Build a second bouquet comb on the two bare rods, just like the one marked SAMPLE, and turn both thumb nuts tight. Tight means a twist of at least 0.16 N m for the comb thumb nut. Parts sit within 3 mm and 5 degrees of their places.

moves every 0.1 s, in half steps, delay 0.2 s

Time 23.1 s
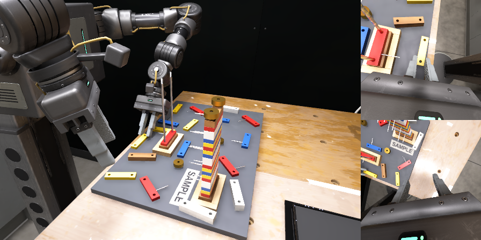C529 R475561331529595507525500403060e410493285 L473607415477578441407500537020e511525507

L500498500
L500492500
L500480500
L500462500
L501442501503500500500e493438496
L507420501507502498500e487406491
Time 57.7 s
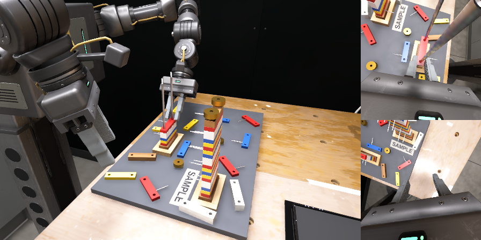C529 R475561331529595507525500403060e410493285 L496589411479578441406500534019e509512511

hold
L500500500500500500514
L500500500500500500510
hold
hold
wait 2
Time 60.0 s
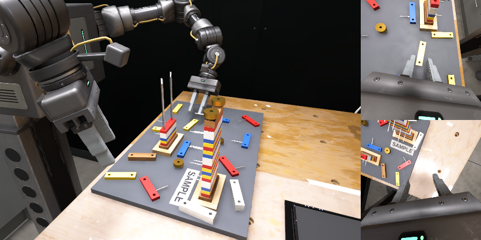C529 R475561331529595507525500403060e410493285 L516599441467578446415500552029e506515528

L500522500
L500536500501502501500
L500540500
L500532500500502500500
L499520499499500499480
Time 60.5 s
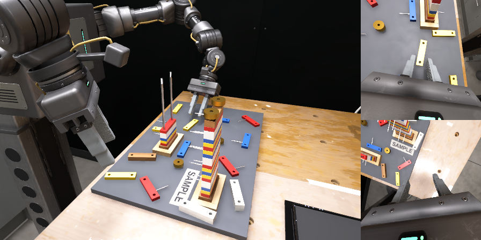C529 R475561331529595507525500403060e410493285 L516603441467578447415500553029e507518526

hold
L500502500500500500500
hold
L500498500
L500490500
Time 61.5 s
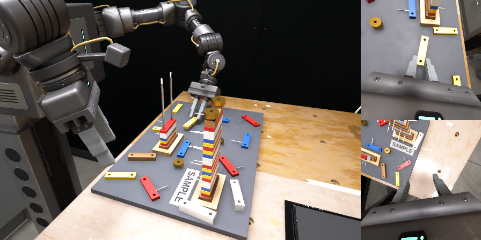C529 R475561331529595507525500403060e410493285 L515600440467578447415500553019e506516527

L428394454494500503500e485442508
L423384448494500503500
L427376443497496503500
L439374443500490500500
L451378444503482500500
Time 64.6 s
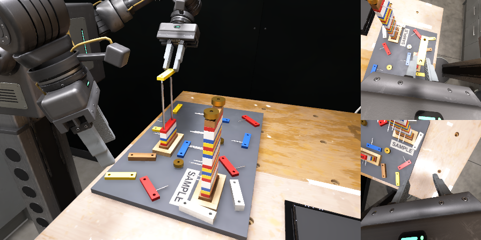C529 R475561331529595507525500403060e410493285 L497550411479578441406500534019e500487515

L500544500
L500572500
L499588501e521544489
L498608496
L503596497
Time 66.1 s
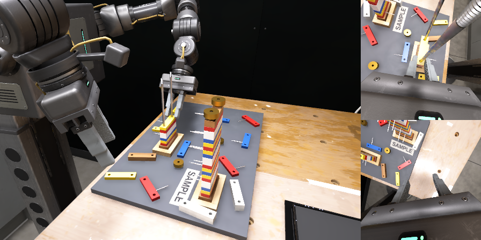C529 R475561331529595507525500403060e410493285 L496587411479578441406500534019e509510511

hold
L500500500500500500515
L500500500500500500510
hold
hold
L502498504
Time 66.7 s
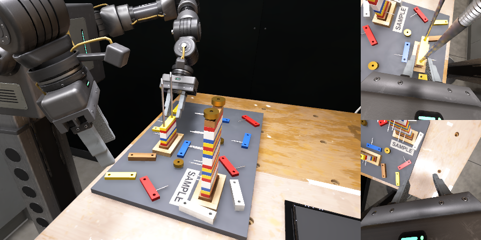C529 R475561331529595507525500403060e410493285 L497587411479578441406500534029e509510511

L503494514e496488510
L511486529
L520480549501500499500
L545488563507498498500
L575508569515496495500
L600528571524496492540
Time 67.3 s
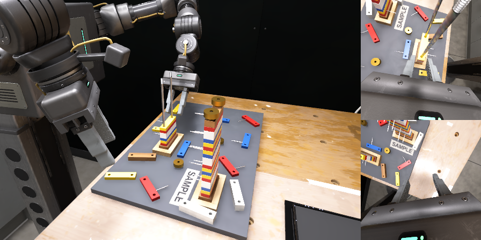C529 R475561331529595507525500403060e410493285 L499585417479578441406500534029e507507518

L610538570525498491540
L610542570524500492540
L606544571520500494540
L596542567513500495527e504504487
L580538558508500497500e505510488
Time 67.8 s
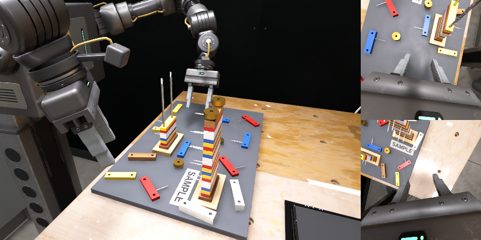C529 R475561331529595507525500403060e410493285 L523592434485588455405500532069e507506518

L561528540
L539520525
L522512515
hold
hold
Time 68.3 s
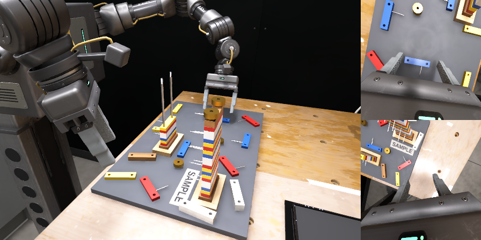C529 R475561331529595507525500403060e410493285 L538599444486590459405500532089e508508516

L500500500
hold
L500502500
L500510500
L501522501e504522501
L501534501e507536501
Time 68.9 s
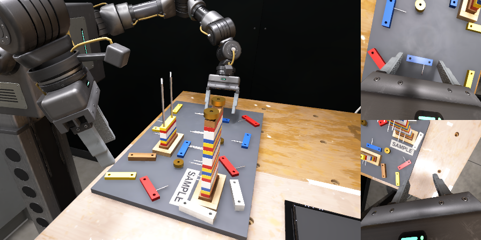C529 R475561331529595507525500403060e410493285 L539600445486590459405500532089e508509516

L501540501e507538501
L501532501
L500520500501498499479
hold
hold
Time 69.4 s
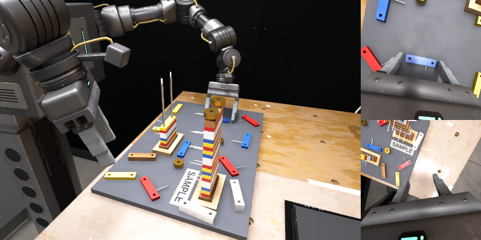C529 R475561331529595507525500403060e410493285 L539607445486590460405500532084e509515516

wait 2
L499492501
L499480501
L497458497500496500500
L494440492500486500500
L485418478503464500500
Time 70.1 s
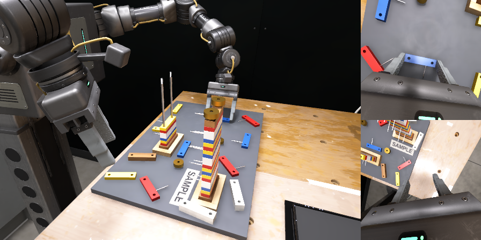C529 R475561331529595507525500403060e410493285 L539605445487591460405500531079e509513517

L475404466503444500500
L464390453504428501500
L457382446503422500500
L451382441503422500500e478416465
L448384438500424500500e474410446
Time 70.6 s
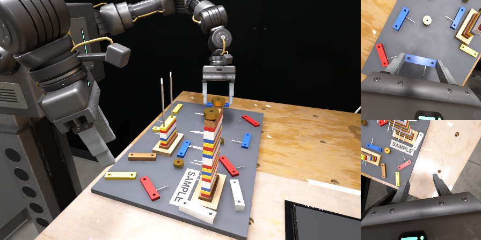C529 R475561331529595507525500403060e410493285 L534584438503591460400500492079e505500520

L445390435500426500500e470406426
L441394431497430500500e464408412
L434402427499434499500
L428412422497436497500
L425430419497438497500
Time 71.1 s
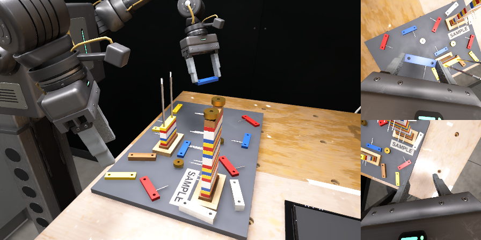C529 R475561331529595507525500403060e410493285 L521557423526591468422500437079e497479503

L425450422499442499500
L435476434500452500500e431448384
L447494448500462500500e436460405
L465508467500476500500e460480438
L481510482e486498465
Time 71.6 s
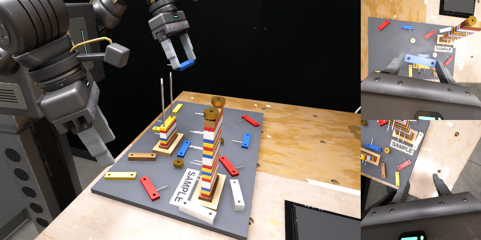C529 R475561331529595507525500403060e410493285 L503545404540590484461501408079e482465475

L494510495499496501500
L499506499
hold
hold
hold
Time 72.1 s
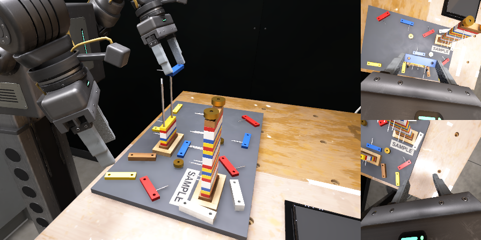C529 R475561331529595507525500403060e410493285 L501546402540590485466500406079e480465470

hold
hold
hold
hold
L493500502
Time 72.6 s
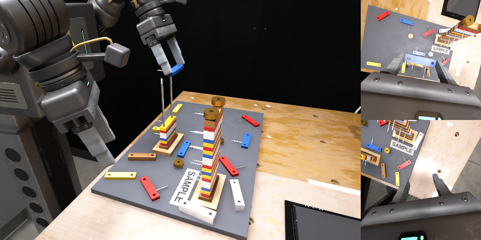C529 R475561331529595507525500403060e410493285 L501546402540590485466500406079e480465470

L487502505
L482504508
L481506509
L478506509
L479506508
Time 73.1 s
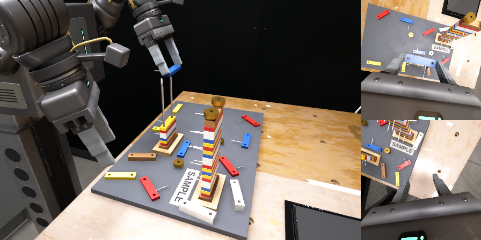C529 R475561331529595507525500403060e410493285 L497547403540590485466500406079e480464470

L485506505
L492506503
L496508502
L499508501
L500508500
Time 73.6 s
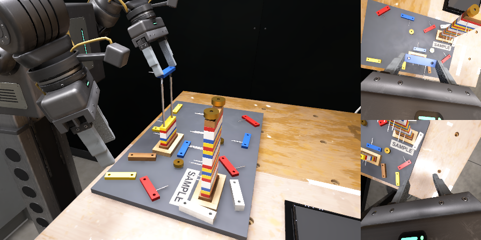C529 R475561331529595507525500403060e410493285 L495549404540590485466500406079e480464470

L500508500
L499508501
hold
hold
hold
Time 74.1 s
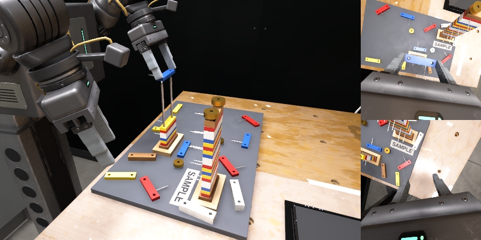C529 R475561331529595507525500403060e410493285 L494551404540590485466500406079e480465470

L500498500
L500512500
L500538500
L500570500
L500596500e527550465
L503630500
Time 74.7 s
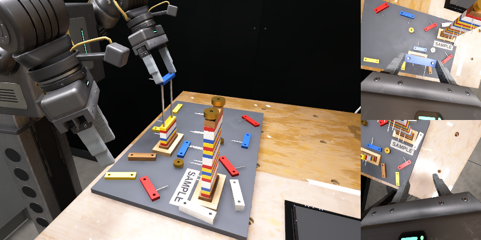C529 R474561331529595507525500403060e410493285 L494554404541590485466500406079e482467468

L506620497
L500602500
L496582502
L496554502
L499530501
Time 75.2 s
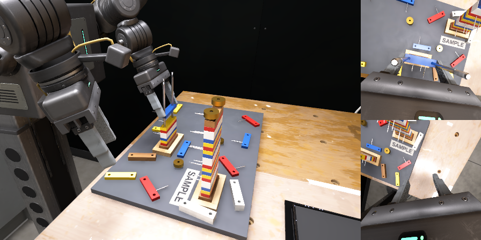C529 R475561331529595507525500403060e410493285 L494583404540591485466500406079e490484458

L500512500
L500504500
hold
hold
L500500500500500500514
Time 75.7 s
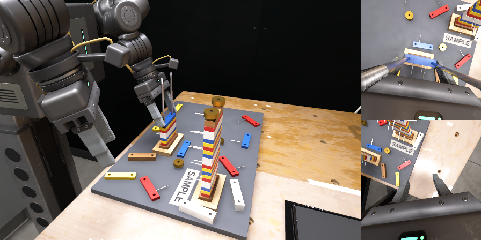C529 R475561331529595507525500403060e410493285 L494585404540590485466500406079e491487457

L500500500500500500510
hold
hold
L494496503
L486492506
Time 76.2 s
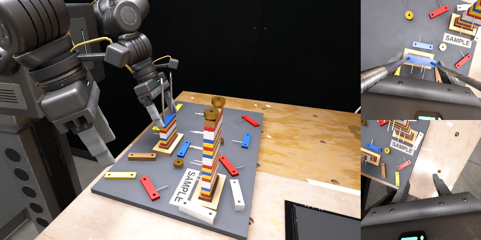C529 R475561331529595507525500403060e410493285 L494585404540590485466500406089e491487457

L471486514500504500500
L454478523500512500500
L457478534500532500500e501470537
L479486540500560500500
L500500544501580501500
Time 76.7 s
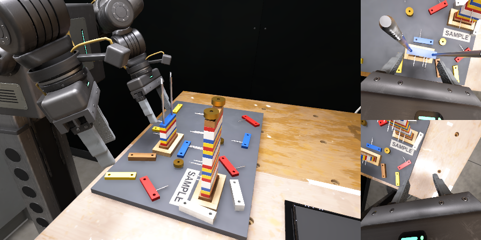C529 R475561331529595508525500403060e410493285 L487582408539590482458500409089e490482459

L510514542501590501500
L509526541500594500500
L504534537500596500500
L500542535500594500500e546592636
L497548533500592500500e531588614
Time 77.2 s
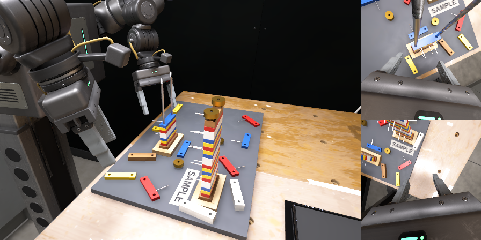C529 R475561331529595507525500403060e410493285 L488585418518591462409500459089e505494490

L498550531499584501500e517576584
L501548525499572501500
L504540520500554500500
L502534513500536500500
L503522506499520499500
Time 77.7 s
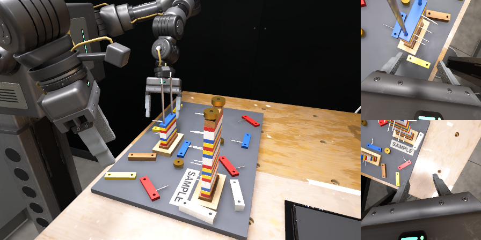C529 R475561331529595507525500403060e410493285 L488596424491591459402500521089e509511509

hold
hold
hold
hold
L499510501
L499522501
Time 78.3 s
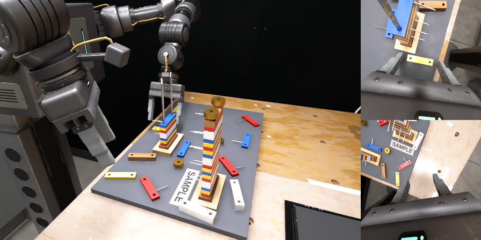C529 R475561331529595507525500403060e410493285 L488599425488590459404500529089e510514510

L500536500501502501500
L500540500
L500532500
L500518500500500500479
L500506500
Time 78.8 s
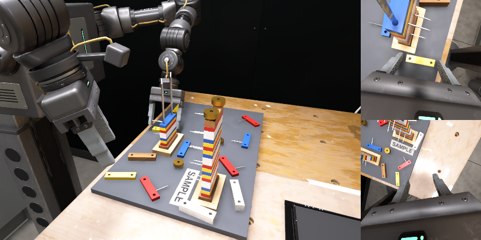C529 R475561331529595507525500403060e410493285 L488606425487591460405499530089e511520509

hold
hold
hold
hold
hold
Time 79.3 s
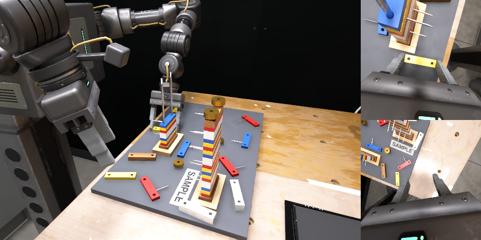C529 R475561331529595507525500403060e410493285 L488607425487590460405500530079e511520509

L500492500
L501480501
L504460501501496499500
L510442504501490499500e492448512
L523422508501474499500e485430519
L540406513500456500500e477420528
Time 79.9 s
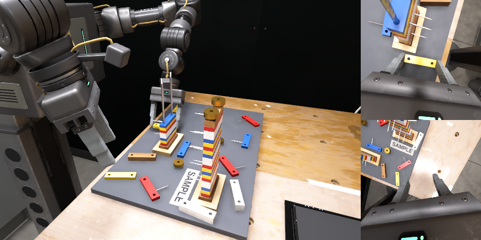C529 R475561331529595507525500403060e410493285 L489601425488591460404500528079e510515510

L557390515503440500500
L568384512503428500500
L575382499503422500500
L575386487500420500500
L570392469500418500500e466410446
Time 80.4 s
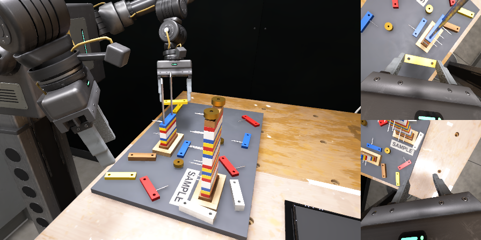C529 R475561331529595507525500403060e410493285 L504573428511591461404500473079e504495514

L561402455501416499500e463412416
L537412434500418497500e460418384
L515420419498418496500e453428363
L480436413498428496500
L455452420500438497500e433442364
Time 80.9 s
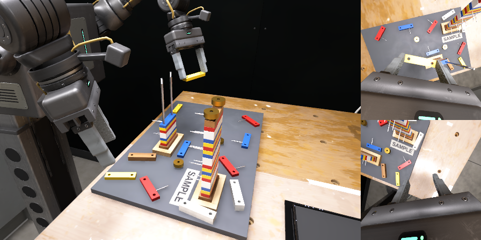C529 R475561331529595507525500403060e410493285 L514553416532591473436500423079e495475494

L438470440499456499500e430448394
L441486461499472499500e442462427
L455496480500488500500
L471500490
L487502496
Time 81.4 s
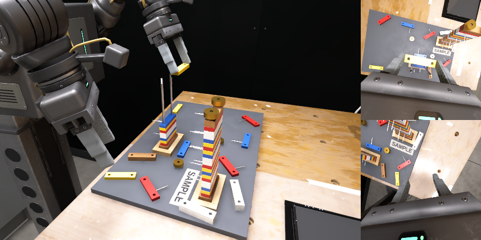C529 R474561331529595507525500403060e410493285 L502546403541590485465500406079e481465471

hold
hold
L497500500
hold
L499500501500498500500
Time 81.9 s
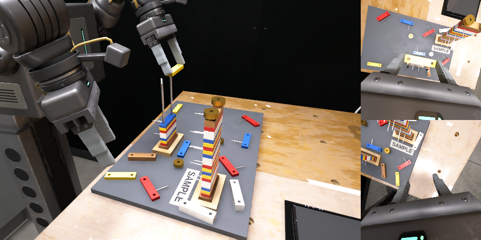C529 R475561331529595507525500403060e410493285 L501546402540591486465500406079e480465470

hold
hold
L494500503
L487502505
L483504506
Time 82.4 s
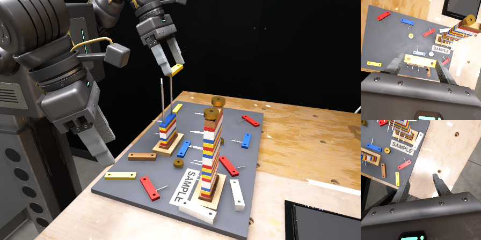C529 R475561331529595507525500403060e410493285 L500547402540591486466501406079e480465470

L480506506500502500500
L479506508
L479506508
L486506506
L492506503
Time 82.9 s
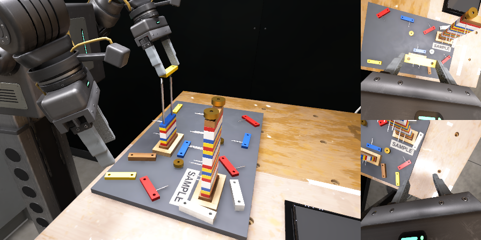C529 R475561331529595507525500403060e410493285 L496548404540590486465501406079e480464470

L497506500
L500506500
L500508500
L499510501
L499508501
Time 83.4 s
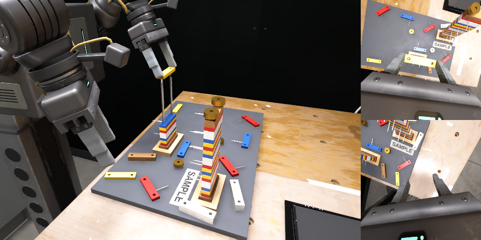C529 R475561331529595507525500403060e410493285 L495549404540591486465501406079e480465470

hold
hold
hold
L500524500
L500550500
L500582500
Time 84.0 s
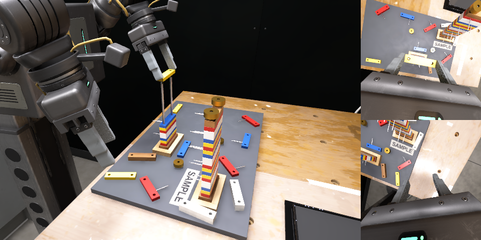C529 R475561331529595507525500403060e410493285 L495553404540591486465501406079e481466469

L500596500
L500608500e533560462
L500604500e530562462
L499588501e523554469
L499566501
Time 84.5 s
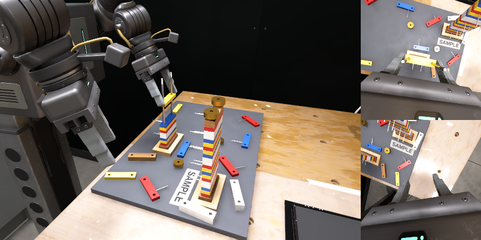C529 R475561331529595507525500403060e410493285 L495574404540591486465501406079e488478461

L500538500497500500500
L500520500
hold
L499502501
hold
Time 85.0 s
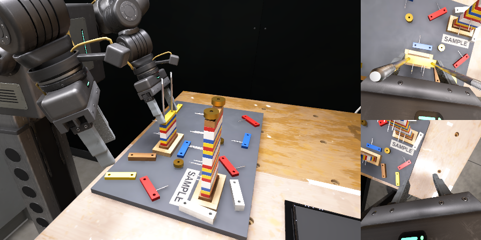C529 R475561331529595507525500403060e410493285 L495583404540590485465500406079e491485458

hold
L500500500500500500514
L500500500500500500510
hold
hold
L494496503
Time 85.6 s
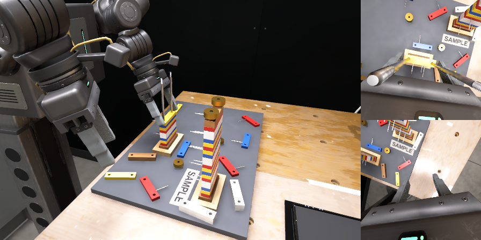C529 R475561331529595507525500403060e410493285 L495583404540590485465500406089e491485458

L486492506
L469484515
L450476527501496499500
L451468556501488499500
L472468592500474497500
